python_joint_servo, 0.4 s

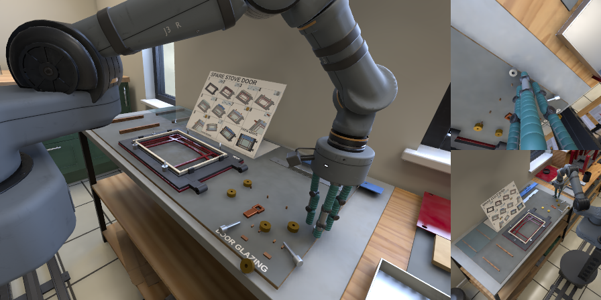R joints -15 54 57 78 -14 52 -42, 561 -242 35, 0 0 -100, -18 -98 0, 30. Torso joints 787. Base. Camera 125 -335 385, 67 61 -43, 70 -72 7
arm.servo_j([-0.261, 0.942, 0.995, 1.368, -0.239, 0.906, -0.741])
arm.gripper.move(0.030)
torso.move(0.787)
base.move(0.000, 0.000, 0.000)

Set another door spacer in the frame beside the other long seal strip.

arm.servo_j([-0.258, 0.939, 1.002, 1.365, -0.238, 0.903, -0.740])
arm.gripper.move(0.000)
